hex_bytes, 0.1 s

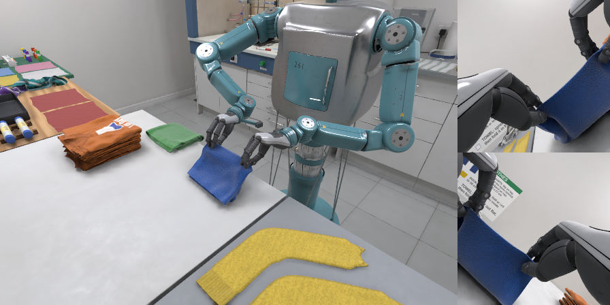R -49 448 748, -42 68 -60, -40 -73 -55, 4, tips 17 38 124, 21 57 127, 3 56 126. L 51 449 642, -61 69 -39, 58 73 37, 2, tips 16 -35 125, 22 -53 126, 4 -51 126. Base. Camera 1364, 0 54 84, 100 0 0

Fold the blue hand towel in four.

80C7A97F7826809806FFF80080080080080080080080080080F8507F0800800800FFF800800800800800800800800800800800800
